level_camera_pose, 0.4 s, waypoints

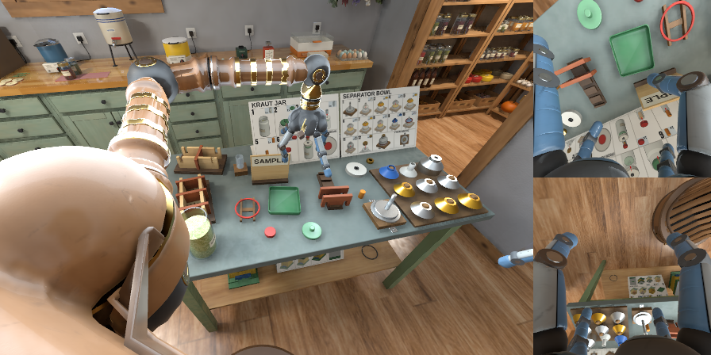R 606 458 144, 0 100 0, -79 0 61, 195, tips 0 -110 179, 109 0 179, 0 109 179, -109 0 179. L 130 489 633, -1 100 0, -89 -1 -46, 123, tips 0 71 179, 144 0 160, 0 -71 178, -140 0 163. Base. Head 37 44. Camera 689, 0 70 72, 100 0 0
R652615286500600500421500561195t500500500i500500500m500500500r500500500 L532622408499600500411499454123t500500500i500500500m500500500r500500500 B500500500 E500500

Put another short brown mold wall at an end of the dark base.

L560624398500600501403500478124i503500497m500499500r494500494
